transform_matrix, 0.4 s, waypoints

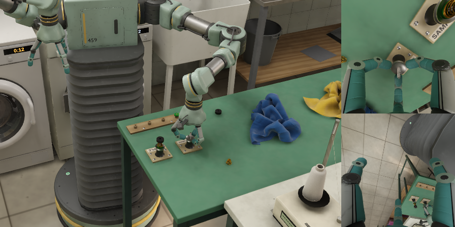R 263 -193 258, 0 0 -100, 0 100 0, 142, tips 0 -82 147, 71 41 147, -71 41 147. L 521 257 39, 0 0 -100, -24 -97 0, 32, tips 0 26 131, 20 -12 131, -20 -11 132. Camera 1793 -159 1118, -78 21 -59, 23 97 4
right matrix: -1.000 0.001 -0.002 0.263 0.001 1.000 -0.001 -0.193 0.002 -0.001 -1.000 0.258; gripper: 0.142; thumb: 0.000 -0.082 0.147; index: 0.071 0.041 0.147; middle: -0.071 0.041 0.147
left matrix: 0.971 -0.238 0.001 0.521 -0.238 -0.971 -0.002 0.257 0.001 0.001 -1.000 0.039; gripper: 0.032; thumb: 0.000 0.026 0.131; index: 0.020 -0.012 0.131; middle: -0.020 -0.011 0.132

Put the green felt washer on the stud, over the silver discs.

right matrix: -1.000 0.001 -0.002 0.262 0.001 1.000 -0.002 -0.193 0.002 -0.002 -1.000 0.258
left matrix: 0.971 -0.238 0.001 0.521 -0.238 -0.971 -0.001 0.257 0.001 0.000 -1.000 0.043; gripper: 0.041; thumb: 0.000 0.029 0.133; index: 0.025 -0.015 0.132; middle: -0.025 -0.014 0.132
